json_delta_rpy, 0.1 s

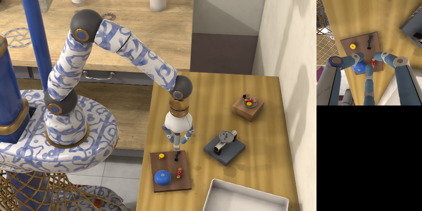R 476 -12 982, -1 0 -100, 91 -42 -1, 25, tips 0 -21 147, 17 10 147, -17 10 147. Base. Camera 624 -995 2143, -15 69 -71, 98 21 0

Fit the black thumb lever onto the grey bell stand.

{"arm": {"position": {"x": -0.7, "y": -0.5, "z": -10.0}, "rotation": {"roll": 0.0, "pitch": 0.1, "yaw": 0.2}}}
